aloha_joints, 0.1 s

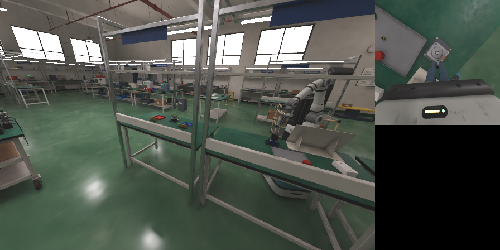R joints 71 8 124 0 34 0, 208 -426 1045, 8 -24 -97, -94 -33 0, 8. Torso joints 517. Base. Camera 1557 -1317 1492, -93 -8 -37, -10 99 3
[1.237, 0.140, 2.157, 0.000, 0.589, -0.003, 0.07, 0.517, 0.000, 0.000, 0.000]

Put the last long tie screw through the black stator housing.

[1.237, 0.172, 2.181, 0.000, 0.533, -0.003, 0.00, 0.517, 0.000, 0.000, 0.000]
